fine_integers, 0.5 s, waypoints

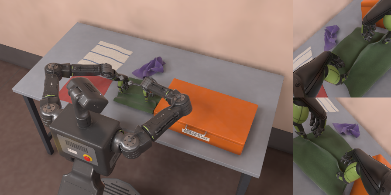R 542 -62 44, -11 1 -99, 97 23 -11, 34, tips 15 24 124, 21 73 125, 4 74 125, -13 72 122, -29 75 110. L 549 104 41, -14 -11 -98, -96 25 11, 25, tips 15 -28 124, 21 -66 126, 4 -69 126, -13 -67 123, -29 -68 110. Base. Camera -692 -670 1562, 60 30 -74, 42 -91 -2
54180,-6219,4444,-18924,-23873,915,3444,1510,2415,12436,2113,7327,12513,409,7391,12531,-1253,7244,12181,-2871,7483,11006,54858,10393,4072,18238,-23319,-3,2484,1514,-2763,12439,2145,-6581,12582,392,-6913,12641,-1289,-6725,12268,-2934,-6842,11026,0,0,0

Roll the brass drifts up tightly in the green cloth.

54884,-6128,5946,-18924,-23872,906,4540,1484,1599,12463,2113,7736,12529,411,7650,12536,-1253,7673,12184,-2782,7937,10916,55681,10639,5583,18246,-23326,4,3574,1509,-2100,12422,2118,-7233,12509,409,-7250,12586,-1217,-7226,12122,-2799,-7487,10897,9,-10,-1
